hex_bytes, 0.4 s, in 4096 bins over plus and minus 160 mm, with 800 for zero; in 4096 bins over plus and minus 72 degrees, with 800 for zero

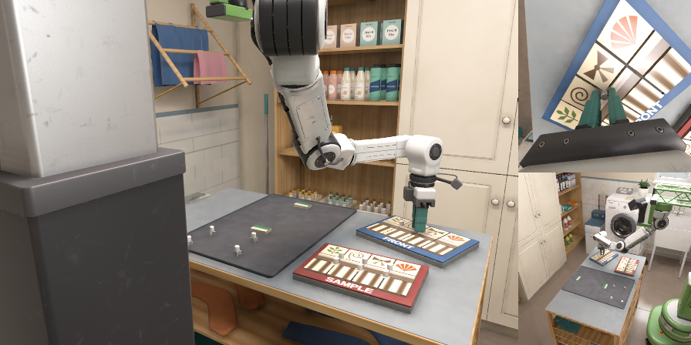R 453 429 1045, 0 100 0, -12 0 -99, 18. Base. Camera 472, 0 24 97, 100 2 0

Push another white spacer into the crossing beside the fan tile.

78D80F73C7FE800816BCE800800800
